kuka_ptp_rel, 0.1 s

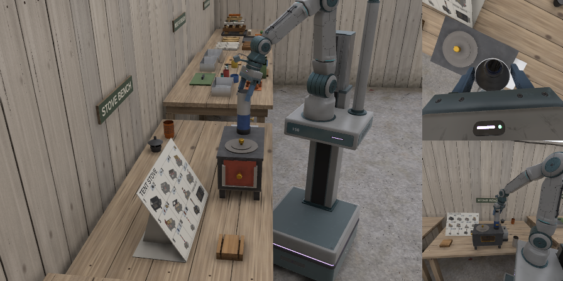R joints 11 -2 -22 126 -3 36 4, 404 -230 1043, 28 -20 -94, -58 -82 0, 70. Torso joints 486. Base. Camera 1874 557 1625, -76 -49 -43, -54 84 -2

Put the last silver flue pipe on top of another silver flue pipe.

PTP_REL {A1 -0.06, A2 -1.15, A3 0.26, A4 -1.68, A5 -0.55, A6 2.80, A7 0.48}
